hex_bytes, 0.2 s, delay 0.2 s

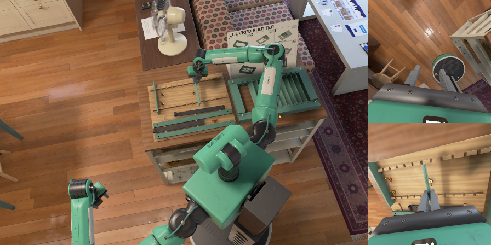R -67 1380 988, -20 98 -4, 97 20 16, 6. L -490 1235 272, 0 100 0, 68 0 73, 52. Base. Camera 1504, -9 88 46, 100 10 0

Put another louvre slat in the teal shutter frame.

769A927698C17FD801FFD7FF8057FE80080080086E800800800
